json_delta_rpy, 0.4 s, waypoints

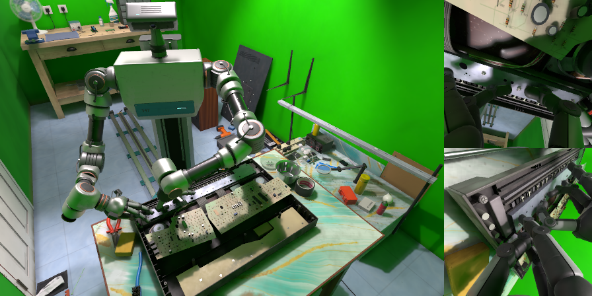R 512 -104 65, 3 78 -63, -20 62 76, 0, tips 0 26 136, 23 9 155, 0 34 156, -23 9 155. L 456 1 54, -18 -3 -98, 61 -79 -8, 19, tips 0 19 129, 23 -102 129, 0 -17 130, -23 -102 129. Base. Camera 1162 116 882, -79 11 -61, 13 99 0

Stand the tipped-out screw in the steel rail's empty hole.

{"right": {"position": {"x": 0.2, "y": -0.1, "z": -2.8}, "rotation": {"roll": -0.3, "pitch": -0.2, "yaw": 0.0}, "thumb": {"thumb_x": 0.0, "thumb_y": 5.0, "thumb_z": -4.0}, "index": {"index_x": 0.0, "index_y": -12.0, "index_z": -3.0}, "middle": {"middle_x": 0.0, "middle_y": -12.0, "middle_z": -1.0}, "ring": {"ring_x": 0.0, "ring_y": -0.1, "ring_z": 0.0}}, "left": {"position": {"x": 2.7, "y": 0.4, "z": 1.3}, "rotation": {"roll": -1.7, "pitch": 0.2, "yaw": -14.8}, "thumb": {"thumb_x": 0.0, "thumb_y": 0.7, "thumb_z": 0.1}, "index": {"index_x": 0.0, "index_y": -0.2, "index_z": -0.3}, "middle": {"middle_x": 0.0, "middle_y": -0.1, "middle_z": -0.1}, "ring": {"ring_x": 0.0, "ring_y": 0.3, "ring_z": 0.3}}, "base": {"forward": -0.1, "left": -0.1, "turn_left": 0.0}}
